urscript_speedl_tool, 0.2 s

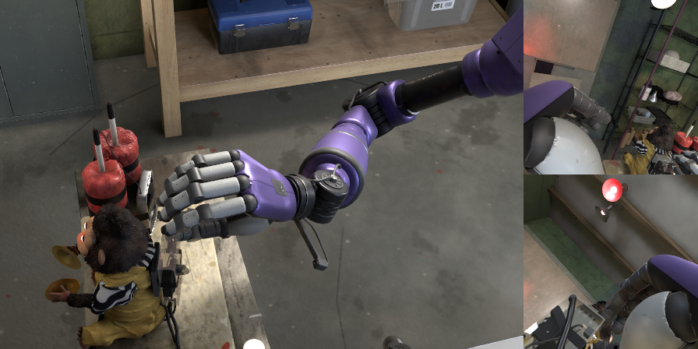R -122 1059 872, -94 16 -30, -6 -94 -32, 29, tips 26 55 216, 37 113 219, 7 108 217, -22 107 213, -49 111 191. L 110 879 505, -30 53 79, 95 13 28, 168, tips 26 18 216, 37 -182 218, 7 -183 219, -22 -184 213, -49 -181 180. Camera 1271, 2 72 69, 100 -3 0

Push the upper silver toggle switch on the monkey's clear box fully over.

speedl(in_tool([0.001, 0.001, -0.007, 0.00, 0.00, 0.00]), a=5) # right
rq_move(200) # right
set_thumb([0.000, -0.017, 0.001]) # right
set_index([0.001, 0.017, 0.001]) # right
set_middle([0.000, 0.015, 0.000]) # right
set_ring([0.000, 0.015, 0.000]) # right
set_little([0.000, 0.016, 0.000]) # right
speedl(in_tool([0.000, 0.000, 0.000, 0.00, 0.00, 0.00]), a=5) # left
rq_move(0) # left
set_thumb([0.000, 0.000, 0.000]) # left
set_index([0.000, 0.000, 0.000]) # left
set_middle([0.000, 0.000, 0.000]) # left
set_ring([0.000, 0.000, 0.000]) # left
set_little([0.000, 0.000, 0.000]) # left
